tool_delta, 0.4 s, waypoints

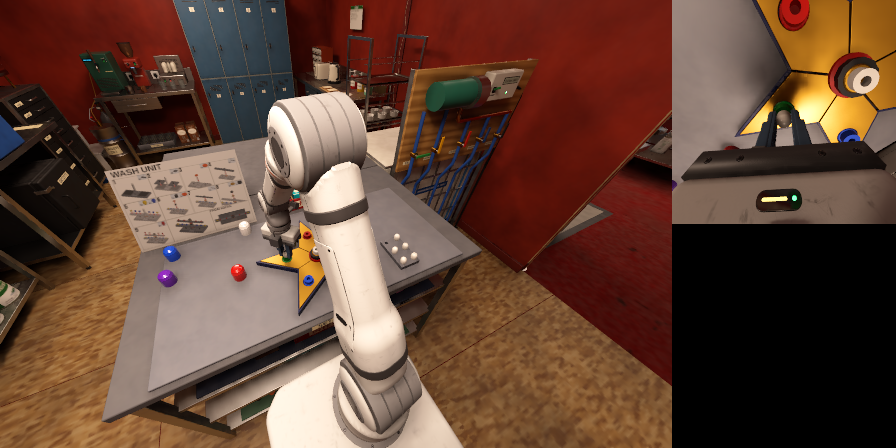R -170 587 491, -1 100 0, 95 1 -33, 20. Base. Camera 1528, 0 68 74, 100 0 0

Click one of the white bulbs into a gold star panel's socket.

R500501496500500500511 B500500500
